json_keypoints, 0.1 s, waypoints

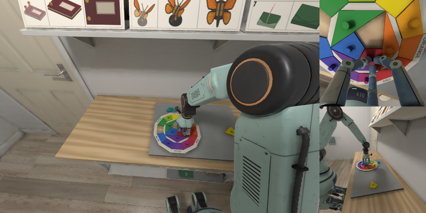R 408 14 50, -2 1 -100, -19 -98 0, 7, tips 0 -12 146, 10 5 146, -10 6 146. Base. Camera 56 200 660, 68 -9 -72, -13 -99 0
{"arm": {"points": [410.1, 12.7, 170.4, 410.4, 26.8, 50.5, 405.3, 0.4, 50.4], "thumb": [0.0, -11.8, 145.5], "index": [9.6, 5.4, 145.8], "middle": [-10.2, 5.5, 146.0]}, "base": [0.0, 0.0, 0.000]}

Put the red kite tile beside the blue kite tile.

{"arm": {"points": [411.6, 17.8, 165.6, 409.2, 25.4, 45.5, 405.4, 5.8, 46.0], "thumb": [0.0, 1.4, 138.3], "index": [-8.7, -4.4, 133.4], "middle": [9.3, -5.2, 133.4]}, "base": [0.4, 0.0, 0.000]}
